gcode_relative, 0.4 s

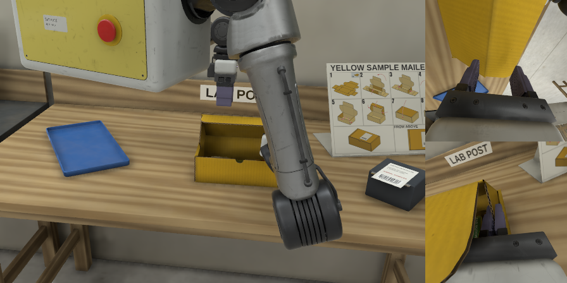R 441 -182 116, 91 31 -26, 30 -95 -7, 2. L 376 -44 235, -16 -6 -98, -92 -36 17, 61. Base. Camera -630 -515 608, 82 41 -41, 46 -89 2

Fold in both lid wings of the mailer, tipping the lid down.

T1 G91 G1 X0.4 Y-0.1 Z-0.1 A0.0 B0.0 C0.0 S0.1
T2 G91 G1 X8.1 Y-17.7 Z0.8
